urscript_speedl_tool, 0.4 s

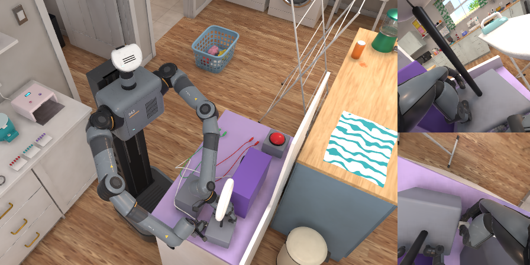R 38 1521 678, 61 40 68, -39 90 -18, 0, tips 20 46 115, 25 65 127, 6 44 75, -13 40 67. L 136 1492 680, 19 97 -17, -93 23 28, 15, tips 17 -24 107, 26 -68 109, 6 -44 75, -13 -40 67. Base. Camera 2421, 0 78 63, 100 -1 0

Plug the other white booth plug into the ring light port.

speedl(in_tool([0.001, 0.004, 0.002, -0.02, 0.01, 0.00]), a=5) # right
rq_move(255) # right
set_thumb([0.000, 0.000, 0.000]) # right
set_index([0.000, 0.000, 0.000]) # right
set_middle([0.000, 0.000, 0.000]) # right
set_ring([0.000, 0.000, 0.000]) # right
speedl(in_tool([0.000, 0.000, 0.000, 0.00, 0.00, 0.00]), a=5) # left
rq_move(203) # left
set_thumb([0.000, 0.000, 0.000]) # left
set_index([0.000, 0.000, 0.000]) # left
set_middle([0.000, 0.000, 0.000]) # left
set_ring([0.000, 0.000, 0.000]) # left
set_base([0.000, 0.000, 0.000])
